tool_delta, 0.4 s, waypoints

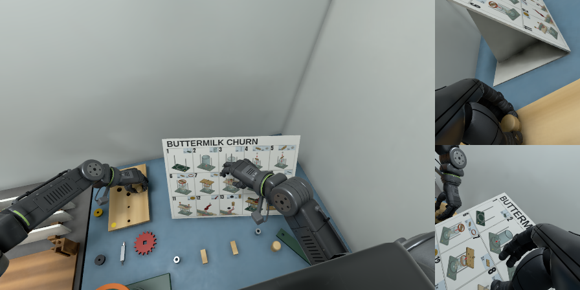R 39 537 296, -29 91 30, -64 -42 65, 25, tips 12 20 104, 20 59 106, 5 58 106, -8 34 55, -18 33 50. L -283 694 338, 0 100 0, -87 0 -49, 11, tips 13 -25 104, 20 -50 105, 5 -48 105, -8 -34 51, -17 -33 46. Base. Camera 739, 0 79 62, 100 0 0

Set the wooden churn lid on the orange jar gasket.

R500500500500500500501r500500499l500500499 L500500488500500500489t501485495i499509497m500506497r500500497l500499498 B500500500
